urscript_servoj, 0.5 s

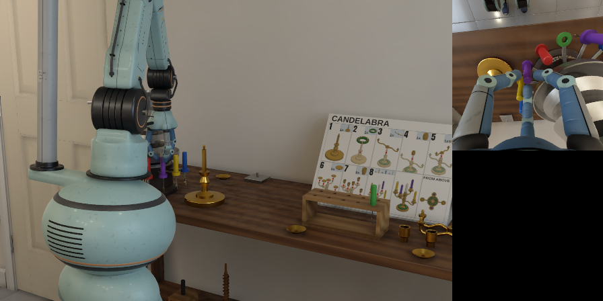R joints -20 14 136 -4 26 -32, 305 112 146, 0 0 -100, 57 82 0, 24, tips 0 -20 147, 17 10 146, -17 10 147. Torso joints 304. Base. Camera -1218 -1047 626, 83 50 -24, 52 -85 0
servoj([-0.3407, 0.2376, 2.3664, -0.0701, 0.4471, -0.5609])
rq_move(212)
set_thumb([0.000, -0.020, 0.147])
set_index([0.017, 0.010, 0.146])
set_middle([-0.017, 0.010, 0.147])
set_torso([0.304])
set_base([0.000, 0.000, 0.0000])

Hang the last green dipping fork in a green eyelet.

servoj([-0.1982, 0.0442, 2.3895, -0.0276, 0.6105, -0.7293])
rq_move(205)
set_thumb([0.000, -0.022, 0.147])
set_index([0.019, 0.011, 0.146])
set_middle([-0.019, 0.011, 0.147])
set_base([0.000, 0.000, 0.0001])
